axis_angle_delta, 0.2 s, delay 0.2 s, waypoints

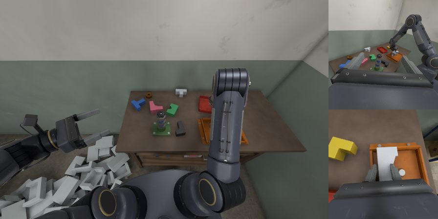R 410 -510 42, -22 -55 -80, -97 19 14, 38. L 317 175 348, 45 -88 -13, -88 -46 10, 110. Camera 48 -13 700, 62 -10 -77, -17 -99 0

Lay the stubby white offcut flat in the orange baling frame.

right position: 0.6 0.1 0.6; rotation: -0.38 -0.90 0.20 8.5
left position: 0.0 0.1 0.0; rotation: -0.28 -0.96 0.03 0.1
